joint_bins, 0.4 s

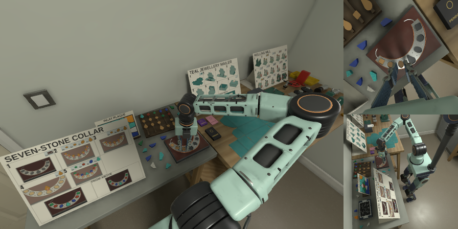R joints 90 72 81 129 -82 72 64, 357 -176 913, 0 -1 -100, -47 -88 0, 22. Torso joints 415. Base. Head -29 43. Camera -7 95 1557, 64 -35 -68, -48 -88 0

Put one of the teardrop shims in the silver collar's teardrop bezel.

118 130 134 108 135 137 101 54 128 128 128 128 128 128
